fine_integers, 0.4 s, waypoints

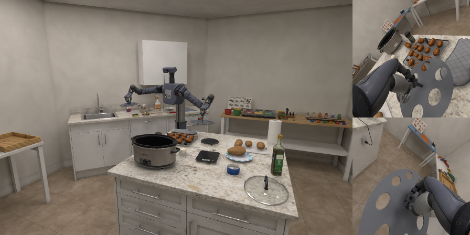R 552 -261 303, 0 0 -100, 94 34 0, 9, tips 15 30 124, 15 62 126, 7 45 63, -10 43 56, -22 42 51. L 176 654 236, 4 0 -100, -100 3 -4, 0, tips 16 -38 124, 23 -45 124, 6 -54 126, -10 -43 56, -22 -42 50. Base. Camera 1844 2094 715, -65 -73 -22, -75 67 0
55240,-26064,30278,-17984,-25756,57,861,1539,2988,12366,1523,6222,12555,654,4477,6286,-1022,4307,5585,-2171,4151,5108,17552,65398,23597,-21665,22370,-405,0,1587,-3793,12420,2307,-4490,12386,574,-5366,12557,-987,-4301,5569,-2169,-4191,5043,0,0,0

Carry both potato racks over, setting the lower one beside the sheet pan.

55202,-26091,30398,-17991,-25763,55,0,1870,6044,11133,2197,2978,10973,650,4485,6287,-1036,4339,5559,-2126,4150,5109,11383,70399,19017,-21759,22262,-418,0,1589,-6794,11020,1860,-3311,11766,425,-3156,11145,-999,-4327,5555,-2130,-4192,5039,1,1,-4
